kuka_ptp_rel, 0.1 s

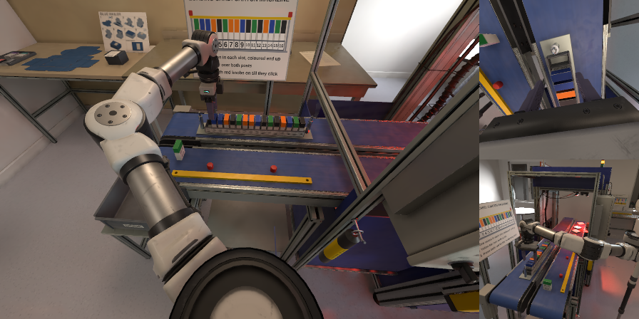R joints -50 105 90 68 76 96 -110, 838 157 997, -1 1 -100, 100 1 -1, 62. Torso joints 605. Base. Camera 248 6 1394, 66 5 -75, 8 -100 0

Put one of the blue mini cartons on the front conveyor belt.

PTP_REL {A1 0.07, A2 -0.01, A3 0.02, A4 -0.06, A5 0.00, A6 -0.01, A7 0.00}
